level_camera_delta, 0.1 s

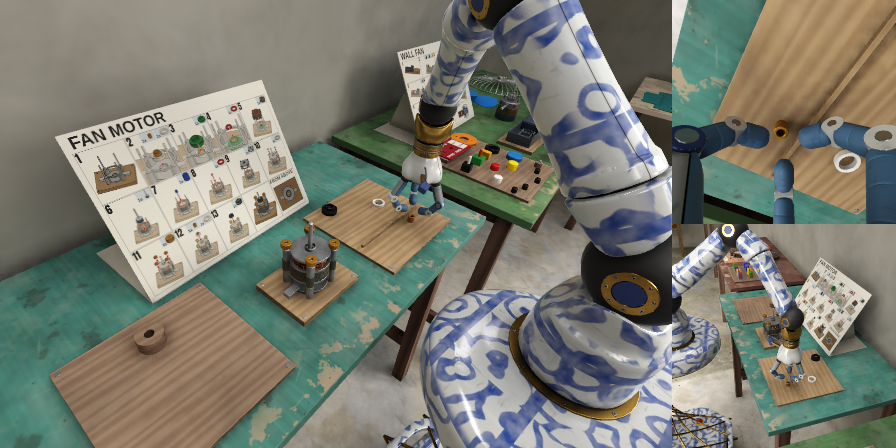R 220 504 716, 0 100 -1, -77 0 63, 29, tips 0 -23 133, 20 11 132, -20 11 133. Base. Camera 542, 5 62 79, 100 -8 0

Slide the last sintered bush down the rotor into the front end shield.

R503507503501501500501t500499499i500500500m500500500 B500500500
